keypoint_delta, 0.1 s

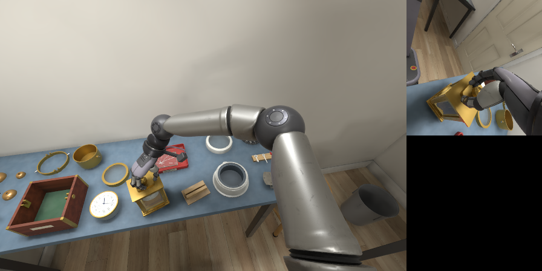R -175 523 278, 0 100 0, -76 0 -64, 29, tips 15 20 104, 20 60 105, 6 63 105, -8 34 56. Base. Camera 690, 0 74 68, 100 0 0

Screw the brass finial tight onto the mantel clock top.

R485500517503500503496500497t499498500i500500500m499498500r500500500 B500500500
